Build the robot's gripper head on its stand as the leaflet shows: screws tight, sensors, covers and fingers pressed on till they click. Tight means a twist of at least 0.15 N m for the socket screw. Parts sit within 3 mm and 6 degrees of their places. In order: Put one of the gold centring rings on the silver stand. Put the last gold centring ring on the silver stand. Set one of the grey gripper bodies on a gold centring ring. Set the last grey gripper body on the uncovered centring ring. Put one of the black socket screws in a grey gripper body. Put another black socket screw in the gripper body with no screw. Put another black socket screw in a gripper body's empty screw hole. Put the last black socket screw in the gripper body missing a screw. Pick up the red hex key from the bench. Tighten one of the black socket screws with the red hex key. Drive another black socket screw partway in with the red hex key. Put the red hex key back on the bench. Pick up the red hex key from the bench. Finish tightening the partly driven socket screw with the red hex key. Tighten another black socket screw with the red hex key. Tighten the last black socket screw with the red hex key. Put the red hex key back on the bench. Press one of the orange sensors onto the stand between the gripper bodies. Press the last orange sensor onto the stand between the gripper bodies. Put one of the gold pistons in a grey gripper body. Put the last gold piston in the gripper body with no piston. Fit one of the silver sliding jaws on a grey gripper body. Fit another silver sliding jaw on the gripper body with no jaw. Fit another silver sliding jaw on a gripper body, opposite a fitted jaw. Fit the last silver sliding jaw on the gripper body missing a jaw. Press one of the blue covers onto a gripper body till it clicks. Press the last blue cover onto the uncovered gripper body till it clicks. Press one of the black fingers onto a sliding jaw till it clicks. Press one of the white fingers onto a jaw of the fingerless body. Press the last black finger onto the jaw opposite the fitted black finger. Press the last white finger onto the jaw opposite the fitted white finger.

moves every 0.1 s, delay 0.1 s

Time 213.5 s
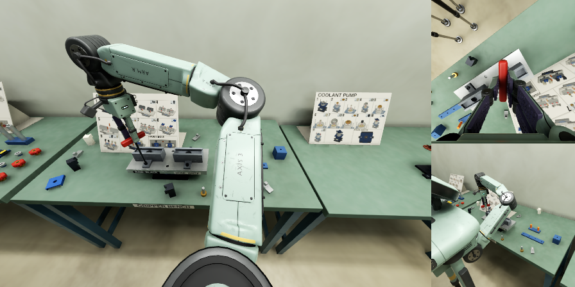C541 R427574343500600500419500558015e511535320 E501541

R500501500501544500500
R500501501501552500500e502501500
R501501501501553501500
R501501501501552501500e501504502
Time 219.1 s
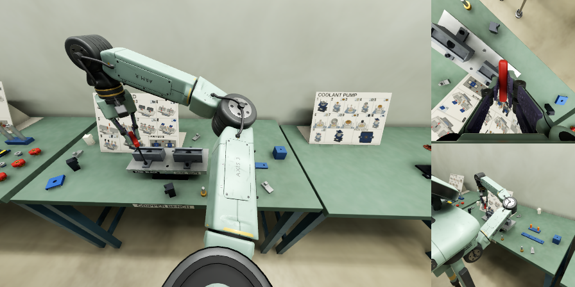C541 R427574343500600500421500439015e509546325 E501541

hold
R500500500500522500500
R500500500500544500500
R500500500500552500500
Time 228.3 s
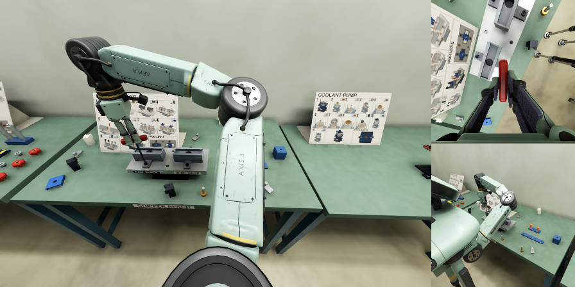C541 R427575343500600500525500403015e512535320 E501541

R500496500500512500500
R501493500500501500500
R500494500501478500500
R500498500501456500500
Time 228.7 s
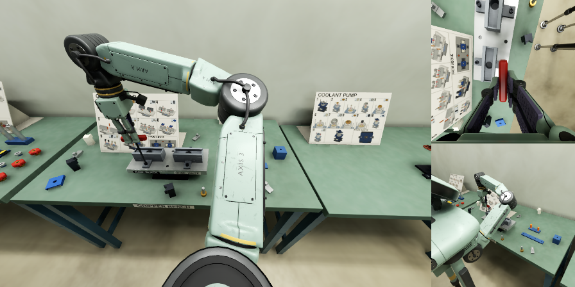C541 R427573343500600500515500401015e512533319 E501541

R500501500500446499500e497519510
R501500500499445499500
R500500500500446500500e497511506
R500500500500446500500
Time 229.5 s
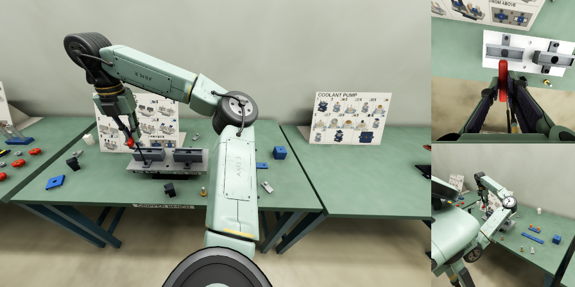C541 R427573343500600500596500528015e510544324 E501541

R500499500500445500500e500500500
R500500500500444500500e500500500
R500500501500446500500e499500500
R500500500500445500500e500498499
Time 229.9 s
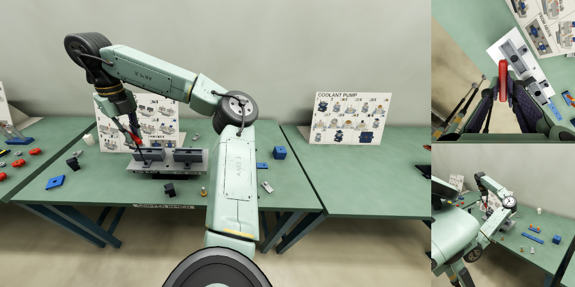C541 R427573343500600500554500584015e510544325 E501541

R500500500500445500500
R500499500500445500500e500498499
R499500500500445500500
R499500500500446500500e500497499
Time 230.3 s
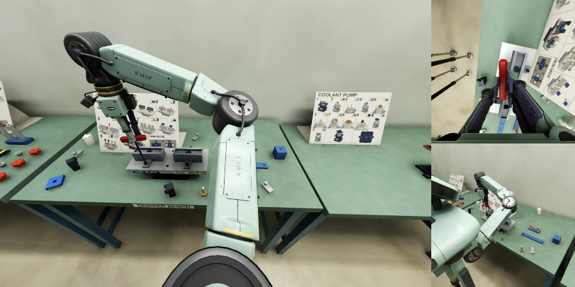C541 R427573343500600500474500597015e510544324 E501541

R499500500501445500500e500496499
R500500500500445500500
R500500500500444500500e500501500
R500500500500444500500e500499500
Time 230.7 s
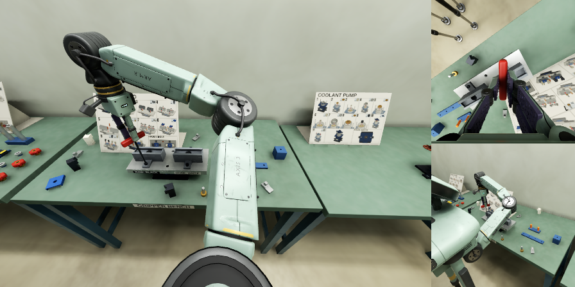C541 R427573343500600500412500548015e509545325 E501541

R500500500500444500500e501498499
R500500500500445500500e499499500
R500500500500445500500e499502501
R500500499500448500500e501497499
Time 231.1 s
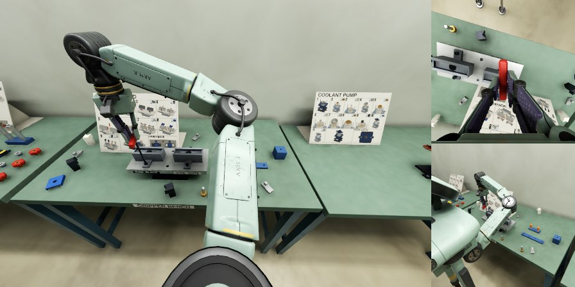C541 R427573343500600500406500467015e509544325 E501541

R500501499500468500500
R500503500500489500500
R500505500
R500505500
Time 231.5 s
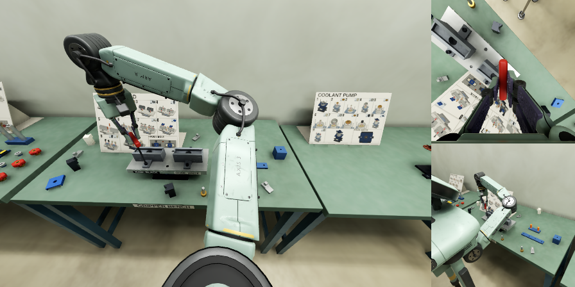C541 R427574343500600500425500434015e510544324 E501541

R500504500
hold
hold
R500500500
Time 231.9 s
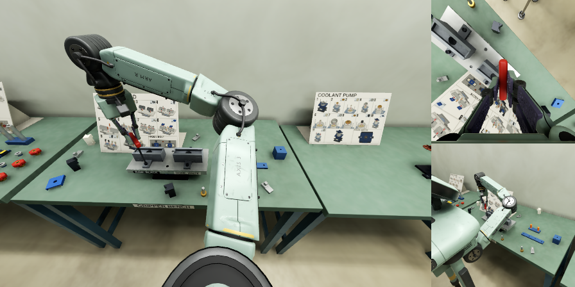C541 R427574343500600500425500434015e510544325 E501541

R499496500
hold
R500499500
R500505500
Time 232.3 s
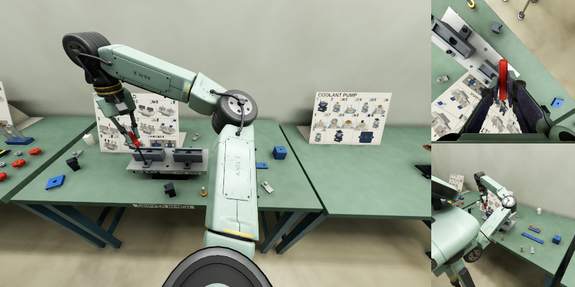C541 R427573343500600500425500434015e509544324 E501541

R500508500
R500506500
hold
hold
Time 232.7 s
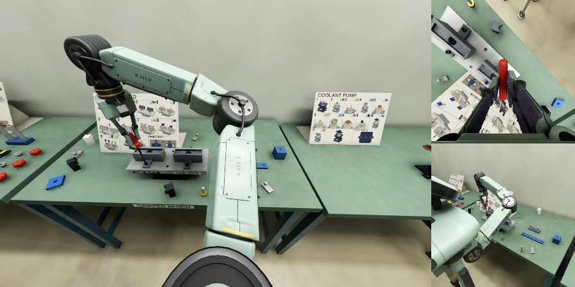C541 R427574343500600501425500434015e510544325 E501541

R500501501
R500497500
R500496500
R500498500
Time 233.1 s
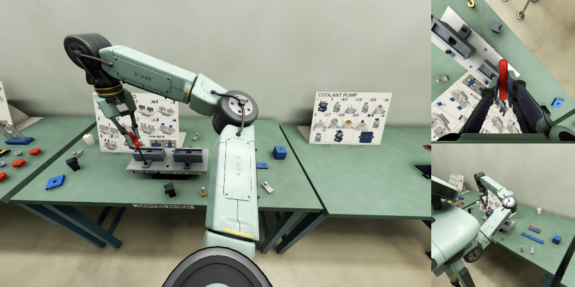C541 R427573343500600500425500434015e510544324 E501541

R500504500
R500508500
R500506500
hold
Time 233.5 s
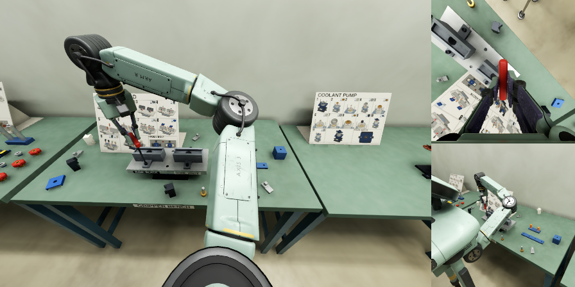C541 R427574343500600501425500434015e510544325 E501541

hold
R500501501
R500497500
R500496500
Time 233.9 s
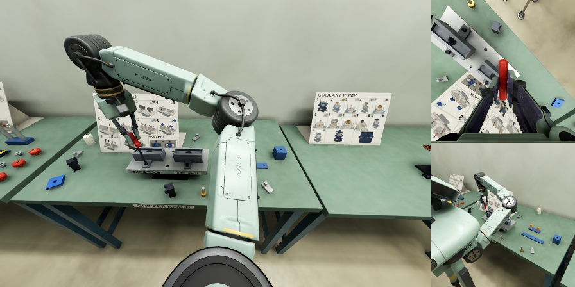C541 R427574343500600500425500434015e510544325 E501541

R500498501
R500504501
R500508500
R500506500
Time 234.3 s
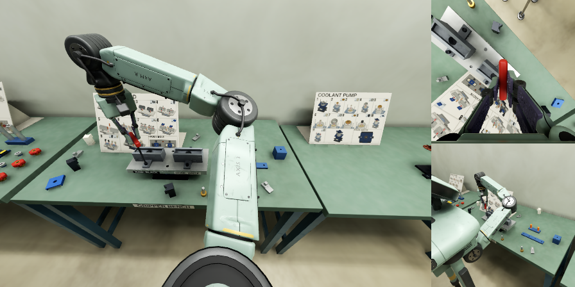C541 R427574343500600500425500434015e510544325 E501541

hold
R499506501
hold
hold
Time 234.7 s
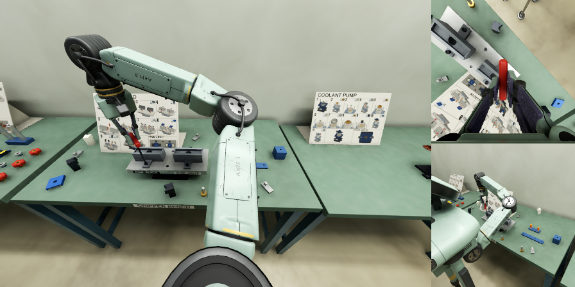C541 R427574343500600500425500434015e509544325 E501541

R500504501
R500502501500502500500
R500502501500515500500
R500502501500529500500
R500502501500537500500e504488494
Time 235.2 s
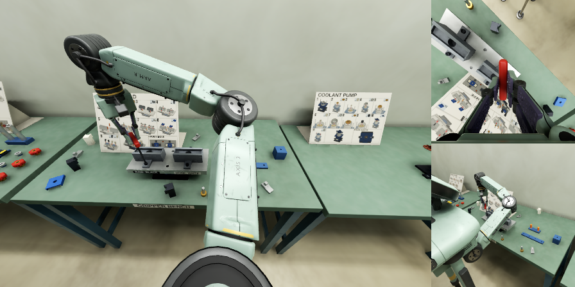C541 R427574343500600500420500441015e510544324 E501541

R500502501500538500500
R500502501500539500500
R500502500501537500500
R500502500501538500500
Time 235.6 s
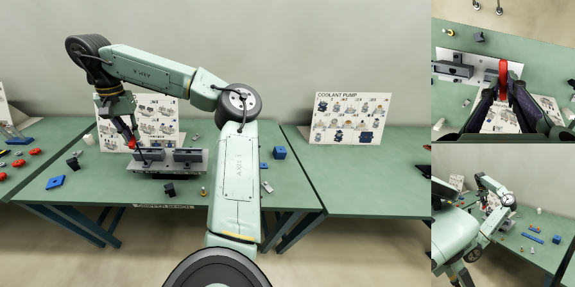C541 R427574343500600499400500491015e511539322 E501541

R500502501501536500500
R500504501500523500500
R500505501
hold
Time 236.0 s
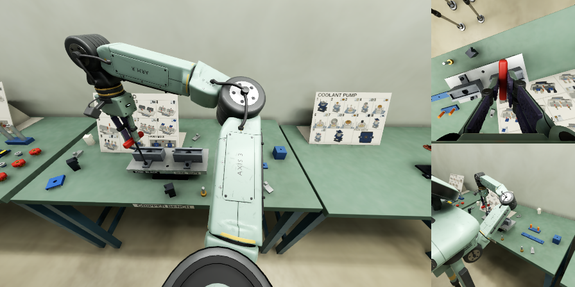C541 R427574343500600500407500537015e511535320 E501541

hold
R500500501500501500500
R501493501500502500500
R505482501500504500500e500500500
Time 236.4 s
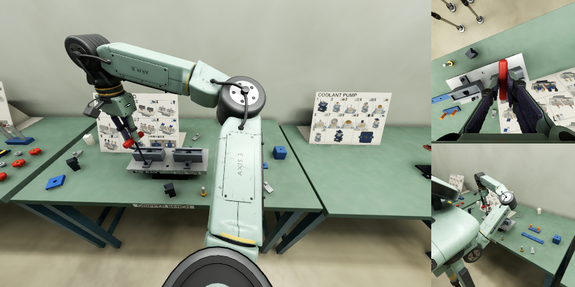C541 R427573343500600499408500539015e511534320 E501541

R509475502501507500500e502500500
R515476503501512500500
R519481504500516500500
R522486504500518500500
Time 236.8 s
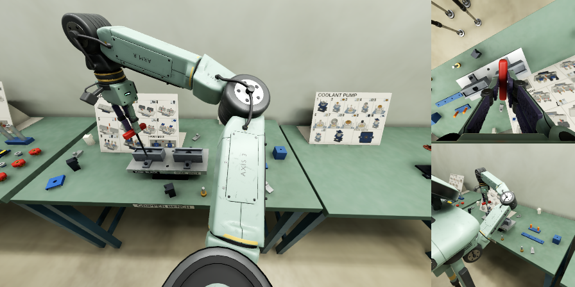C541 R433563345500600500416499554015e514532318 E501541

R522492504500518500500
R523497505500518500500
R523499505499519499500
R523500505499519499500e517500494
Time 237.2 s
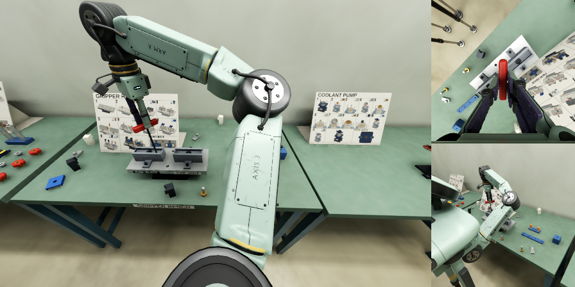C541 R442561346500600501431499572015e520530315 E501541

R523501505500519500500e517508499
R523501505500519500500e518508498
R523500504500519500500
R523500504500518500500
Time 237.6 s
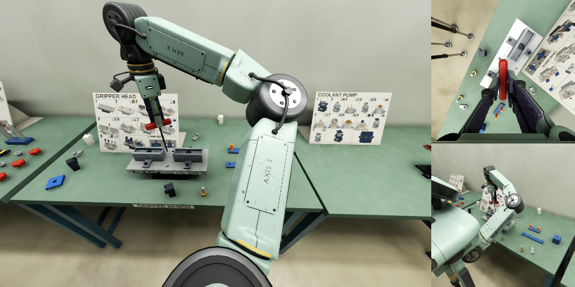C541 R452561348500600500454500589015e528532313 E501541

R524500504500519500500
R523501505500519499500
R523501505500519499500
R522500505500518500500
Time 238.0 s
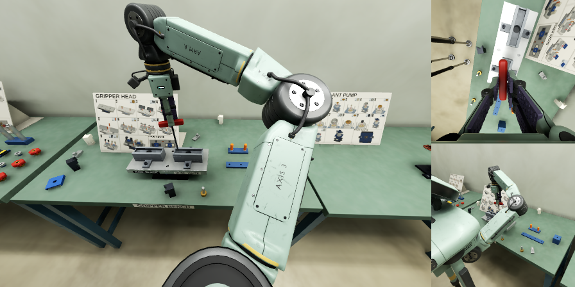C541 R462562350500600500482500598015e535531309 E501541

R523500505500518500500
R523500505500519500500e515507496
R524501505500520500500e515511498
R523501505500519500500
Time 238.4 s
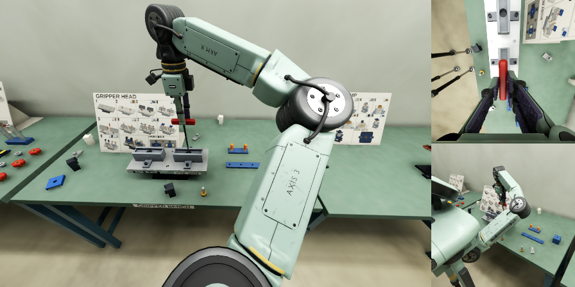C541 R472562352500600501510499600015e542531305 E501541

R524501504499519500500
R523500504500518500500
R523500505500519499500
R522501505500519499500
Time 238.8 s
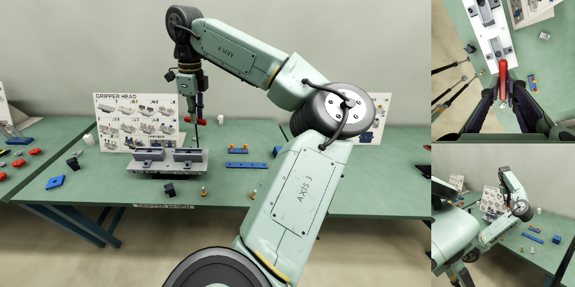C541 R482562354500600500537500593015e548532302 E501541

R523502505500518500500
R523502505500518500500
R523503505500519500500
R523504504500519500500
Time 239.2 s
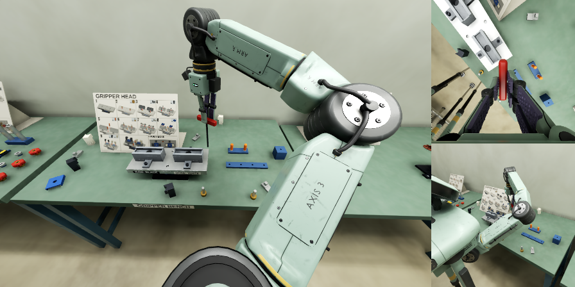C541 R492563356500600500562500579015e552531297 E501541

R523504504500519500500e512506493
R523504505501519500500e512512497
R524505505500519500500e511509496
R524505505500519499500
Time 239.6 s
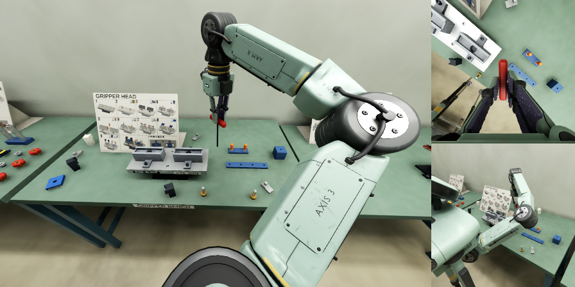C541 R503565358500600500583500555015e558534293 E501541

R523505505500519499500
R522505505500519500500
R523504505500519500500
R523504504500518500500
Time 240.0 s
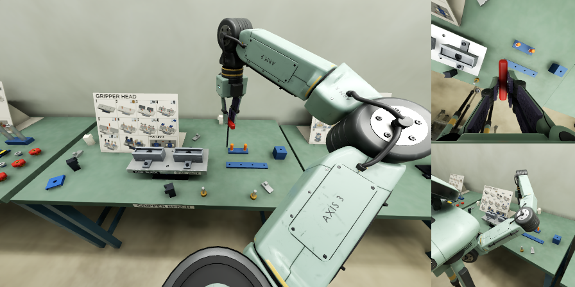C541 R512567360500600500595500532015e561534290 E501541

R523504504500518500500
R523504505500519500500
R523505505500519500500
R523505504501519500500
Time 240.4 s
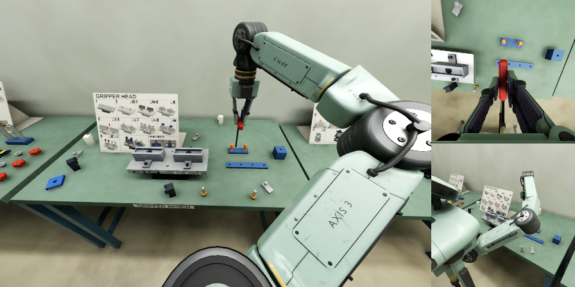C541 R522569362500600500600500504015e563533286 E501541

R523505504501519499500
R523504505500518499500e504504497
R523504505500518500500e507512501
R524505505500519500500e507512500
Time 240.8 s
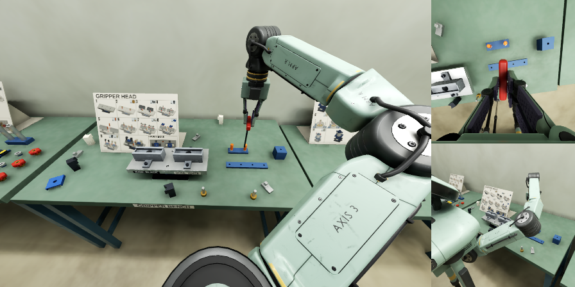C541 R534571365500600500596500473015e566535284 E501541

R523505505500519500500
R523504505500519500500
R523504505500519500500
R523505505500519499500
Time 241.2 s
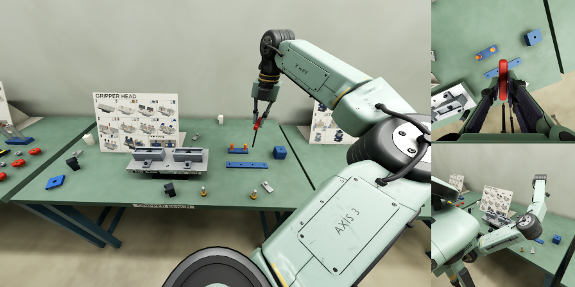C541 R544573367500600500585500447015e567537283 E501541

R523505504500519499500
R523504504501519500500
R523504505501519500500
R523505505500519500500
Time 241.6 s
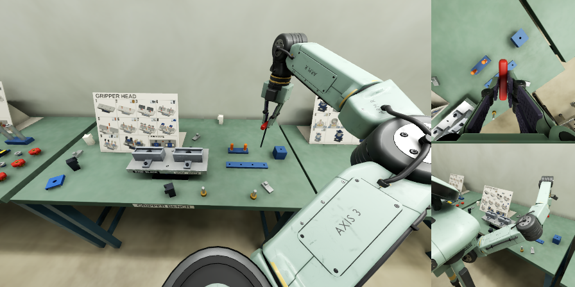C541 R552575368500600500569500427015e568537282 E501541

R523505505500518500500
R523505505500518499500
R523504504500519499500
R522504504500519500500
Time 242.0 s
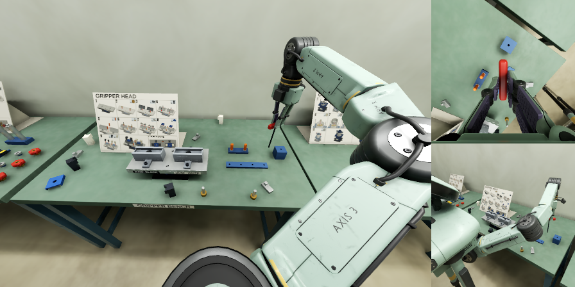C541 R563577371500600500543500410015e568538283 E501541

R523504505500519500500
R523505505500519500500
R523505505501519499500
R520504504501516499500
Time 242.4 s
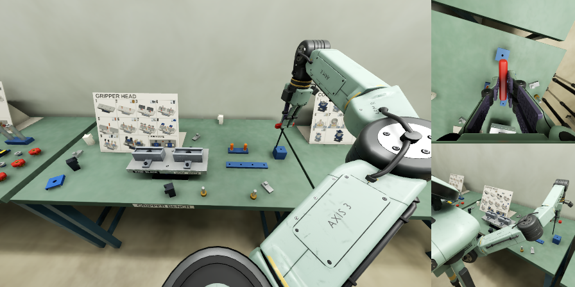C541 R572579372500600500519500402015e568539285 E501541

R517503504500514500500
R512502503500510500500
R507502502500506500500
R503501500
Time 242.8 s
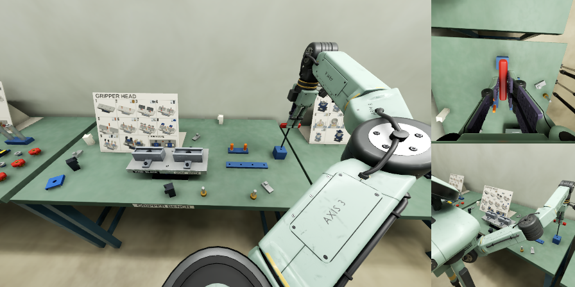C541 R579581374500600500500500400015e567540287 E501541

R501500500
hold
hold
R500502501
R501504502
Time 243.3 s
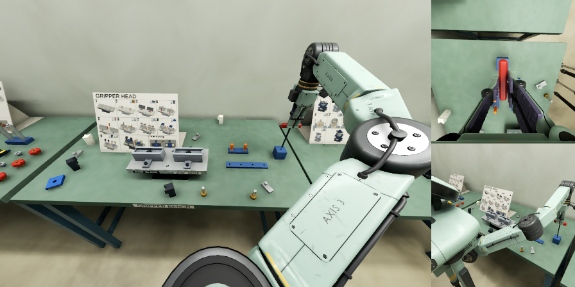C541 R579581374500600500499500400015e567540287 E501541

R501505502
R500505502
R500507501
R500509500
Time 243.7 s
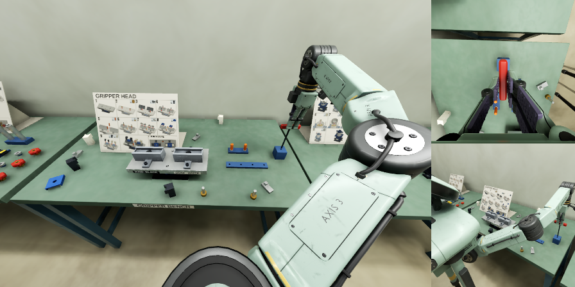C541 R579583375500600500499500400015e567541288 E501541

R500507499
hold
hold
hold
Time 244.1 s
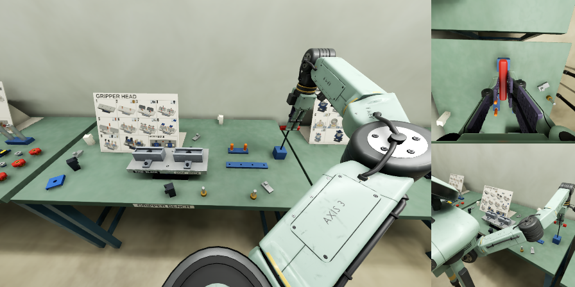C541 R580584375500600501499501400015e568542287 E501541

R500496501
R500489501
R500488500
hold
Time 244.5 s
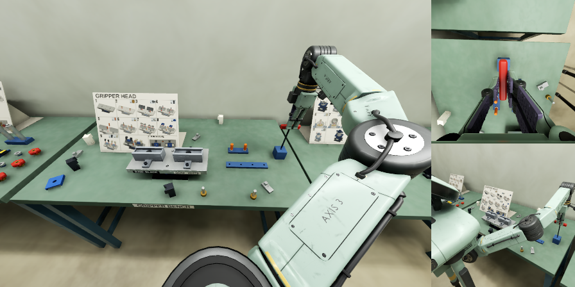C541 R579582375500600500499500400015e567541288 E501541

hold
hold
R500504500
R500508500
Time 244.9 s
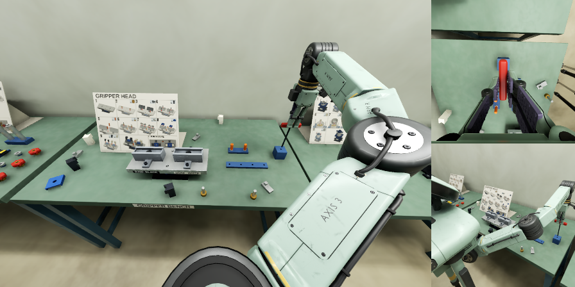C541 R580581375500600500499500400015e566540288 E501541

R500512500
R500511500
R500506500
hold
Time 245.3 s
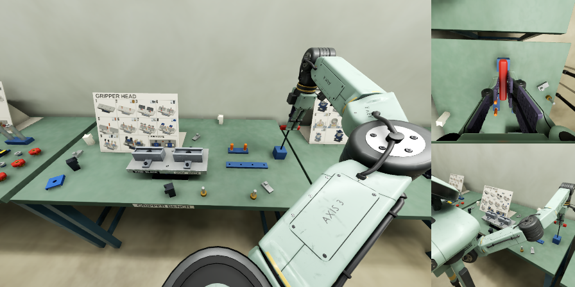C541 R579584375500600500499500400015e568542287 E501541

hold
R500497500
R500489500
R500488500
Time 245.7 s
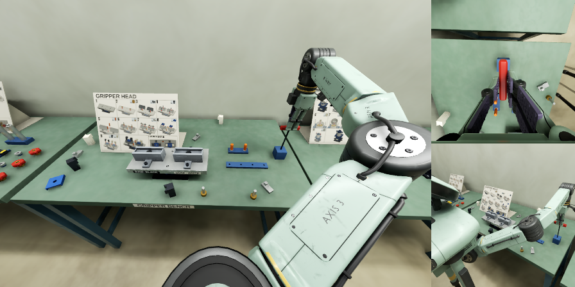C541 R580584375500600500499500400015e568542287 E501541

hold
hold
hold
hold
